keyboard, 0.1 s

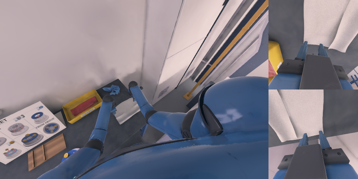R -14 851 499, -2 100 3, -61 -3 79, 41. L -197 851 361, -1 100 2, 61 3 -79, 41. Base. Camera 888, 0 81 58, 100 0 0

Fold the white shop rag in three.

R> a3 w4 k1 L> a3 w4 k1 l1
